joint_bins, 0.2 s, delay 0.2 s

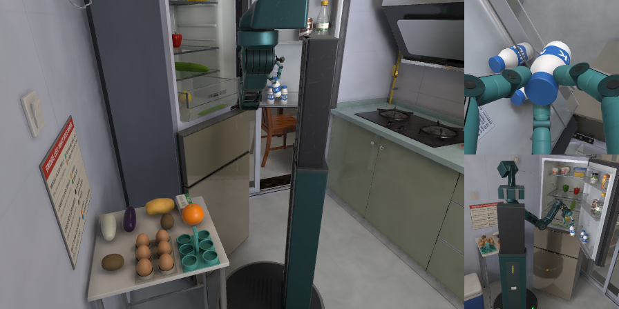R joints 79 46 105 -62 -99 -140, 22 -530 1236, -34 -38 -86, 83 31 -47, 26, tips 0 -20 152, 19 11 152, -20 11 153. Torso joints 767. Base. Camera 16 1031 1529, 14 -90 -42, -99 -14 -2

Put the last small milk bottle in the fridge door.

146 138 107 146 146 139 20 128 128 128 128 128 128 128 128 128 128 128 128 128
